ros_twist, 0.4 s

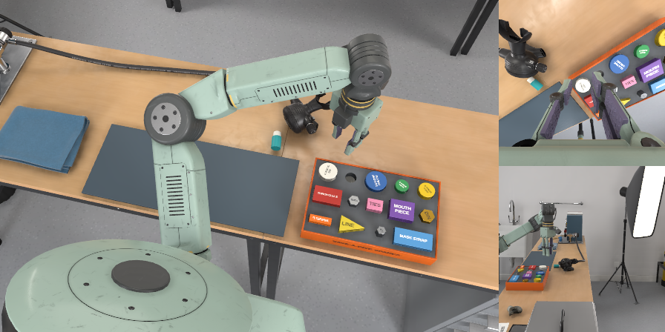R 632 -218 145, 0 -1 -100, -56 -83 1, 33. Camera 88 -147 1000, 45 12 -89, 22 -98 -2

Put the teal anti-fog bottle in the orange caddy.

twist: {linear: {x: 0.035, y: 0.186, z: 0.042}, angular: {x: 0.01, y: 0.00, z: 0.73}}
gripper: {position: 0.033}
